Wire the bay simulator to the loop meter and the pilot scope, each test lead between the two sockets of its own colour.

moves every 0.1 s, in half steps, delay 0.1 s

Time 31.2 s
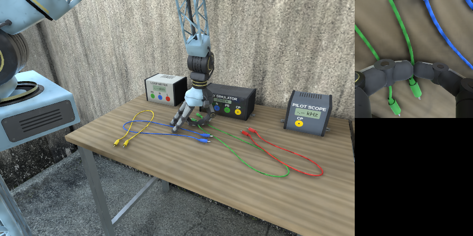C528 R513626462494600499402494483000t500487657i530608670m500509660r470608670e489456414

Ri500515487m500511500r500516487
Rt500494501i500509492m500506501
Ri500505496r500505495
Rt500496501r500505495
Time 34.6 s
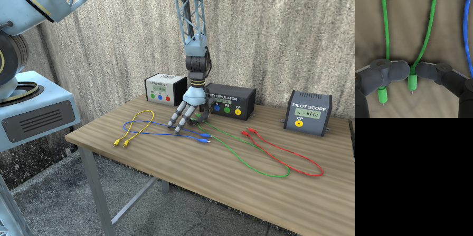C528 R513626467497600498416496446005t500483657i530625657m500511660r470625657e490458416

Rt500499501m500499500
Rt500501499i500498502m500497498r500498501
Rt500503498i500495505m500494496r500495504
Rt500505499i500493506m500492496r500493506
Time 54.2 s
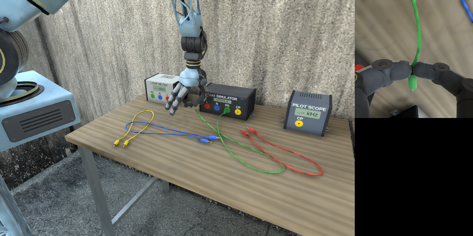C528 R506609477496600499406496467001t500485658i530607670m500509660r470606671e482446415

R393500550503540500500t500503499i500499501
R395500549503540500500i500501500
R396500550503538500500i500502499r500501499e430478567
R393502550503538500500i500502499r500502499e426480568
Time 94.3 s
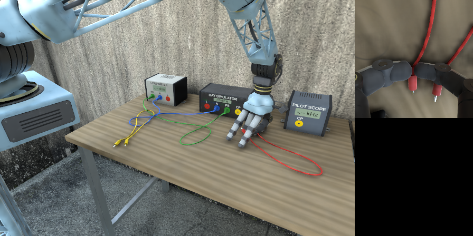C528 R571626441497600498417496444001t500485656i530619662m500510659r470620661e510483380

R497486500i500493505r500492506
R500472500i500494504r500492505
R500460500t500502499i500497502m500496498r500494504
R500450500500500500500i500499500r500498501
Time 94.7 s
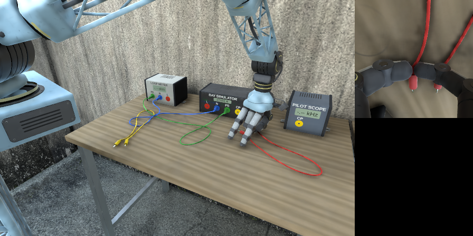C528 R570622440497600498417496444001t500486657i530609669m500510660r470609669e509479379

R500448500r500498501
R500462500i500501499r500499500
Ri500499501
hold
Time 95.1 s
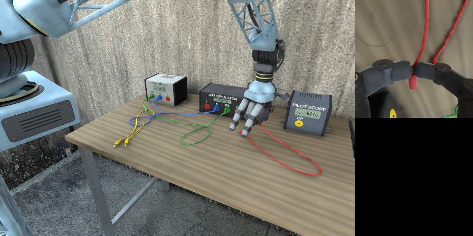C528 R570614440497600498417496444001t500485657i530609669m500510660r470607670e507475378

hold
Ri500501499
R497496502500502500500
R487484509500510500500
R471470518500520500500i500499500
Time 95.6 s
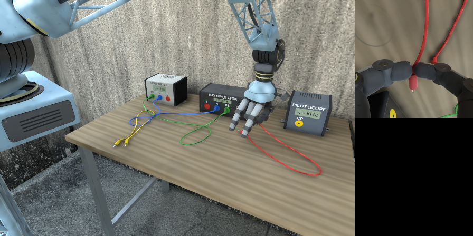C528 R570614441497600498417496445001t500485657i530608669m500510660r470607670e507475378

R442468529502534499500
R418478537503544498500
R403490543503552498500
R397498545503554498500
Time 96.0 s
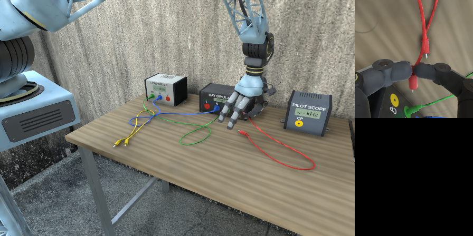C528 R557609447498600500405498468001t500485657i530607670m500510660r470607670e500461384

R395502546505556497500
R394502544505556497500
R394502544504556495500
R395504546502554496500
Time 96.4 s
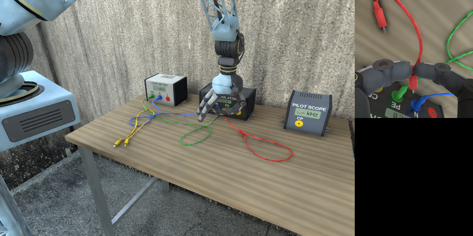C528 R539609455501600503400501502001t500485657i530607670m500510660r470607670e493452394

R402504546502550496500
R411504541502546496500
R437514543500538497500
R465526547499526498500
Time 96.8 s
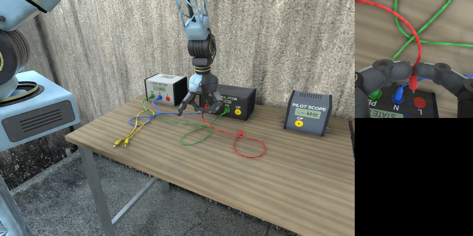C528 R520610463506600504407504537001t500485657i530607670m500510660r470607670e480443412

R494534546499514498500
R510532537500506500500
R512522523
hold
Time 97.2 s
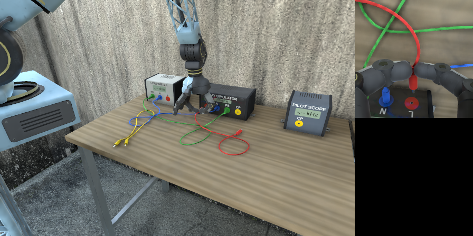C528 R516617473507600503413505549001t500485657i530607670m500510660r470607670e478448425

hold
hold
hold
R507498513
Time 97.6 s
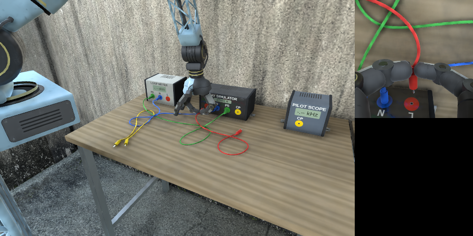C528 R517617473507600503413505549001t500485657i530607670m500510660r470607670e479448425

R515498524
R518498532
R517498527
R512500521
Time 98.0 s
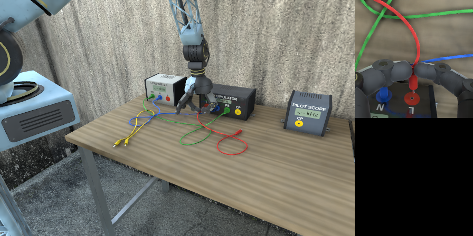C528 R520617478507600503413505549001t500485657i530607670m500510660r470607670e480450426

R507506513
R506510508
R506508508
R505504507
